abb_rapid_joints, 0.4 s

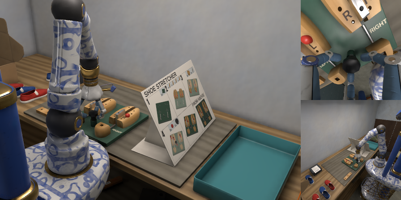R joints -12 9 17 134 -5 37 -170, 336 146 82, 1 0 -100, -92 -39 -1, 51, tips 0 -33 134, 29 16 134, -29 17 135. Torso joints 522. Base. Camera -516 -695 754, 75 49 -45, 56 -83 3
MoveAbsJ [-12.1,9.0,17.1,134.3,-5.0,36.9,-169.9], vmax, fine, tool0;
g_MoveTo 51.1;
Set_thumb [0.0,-33.2,134.5];
Set_index [29.4,16.3,134.4];
Set_middle [-29.3,17.0,134.6];
Set_torso [521.6];
Set_base [0.0,0.0,0.0];

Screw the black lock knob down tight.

MoveAbsJ [-11.7,9.3,17.5,133.9,-4.9,37.6,-172.8], vmax, fine, tool0;
g_MoveTo 45.0;
Set_thumb [0.0,-29.3,132.4];
Set_index [25.4,14.9,132.4];
Set_middle [-26.1,14.7,132.0];
